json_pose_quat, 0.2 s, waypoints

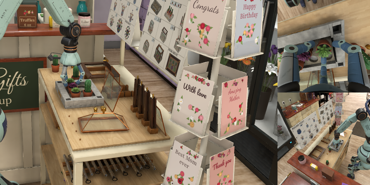R 371 168 918, 0 -1 -100, 70 71 0, 54, tips 0 -35 146, 30 17 146, -30 17 146. Base. Camera 3 -1603 1617, 35 86 -38, 93 -35 7
{"arm": {"position": [0.371, 0.168, 0.918], "rotation": [0.003, 0.379, 0.925, -0.002], "gripper": 0.054, "thumb": [0.000, -0.035, 0.146], "index": [0.030, 0.017, 0.146], "middle": [-0.030, 0.017, 0.146]}, "base": [0.000, 0.000, 0.000]}

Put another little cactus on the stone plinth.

{"arm": {"position": [0.371, 0.168, 0.938], "gripper": 0.056, "thumb": [0.000, -0.036, 0.146], "index": [0.030, 0.018, 0.146], "middle": [-0.031, 0.018, 0.146]}, "base": [0.000, -0.001, 0.000]}
